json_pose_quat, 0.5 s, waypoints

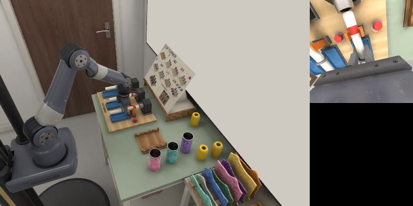R 495 195 73, 0 0 -100, 0 -100 0, 20. Base. Camera 260 -776 977, 31 70 -65, 93 -37 5
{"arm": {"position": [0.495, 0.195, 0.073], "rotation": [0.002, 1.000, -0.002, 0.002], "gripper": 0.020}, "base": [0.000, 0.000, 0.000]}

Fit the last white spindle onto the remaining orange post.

{"arm": {"position": [0.521, 0.195, 0.072], "rotation": [0.001, 1.000, -0.002, 0.003], "gripper": 0.000}}
